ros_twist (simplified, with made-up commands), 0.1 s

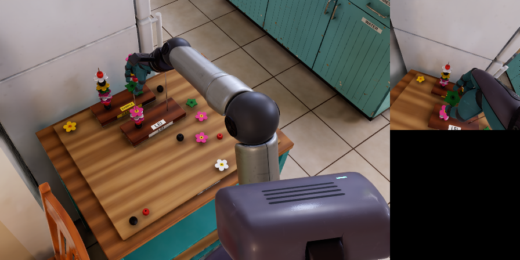R 666 5 257, 6 37 -93, 100 -9 3, 24, tips 15 19 125, 15 72 126, 7 45 64, -10 42 58, -21 41 52. Base. Camera -91 335 1141, 47 -35 -81, -58 -82 2

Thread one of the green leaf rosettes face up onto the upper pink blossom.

twist: {linear: {x: 0.008, y: 0.004, z: -0.130}, angular: {x: 0.00, y: 0.00, z: 0.00}}
gripper: {position: 0.009}
thumb: {thumb_x: 0.000, thumb_y: 0.000, thumb_z: 0.000}
index: {index_x: 0.000, index_y: 0.000, index_z: 0.000}
middle: {middle_x: 0.000, middle_y: 0.000, middle_z: 0.000}
ring: {ring_x: 0.000, ring_y: 0.000, ring_z: 0.000}
little: {little_x: 0.000, little_y: 0.000, little_z: 0.000}
cmd_vel: {linear: {x: 0.000, y: 0.000}, angular: {z: 0.00}}
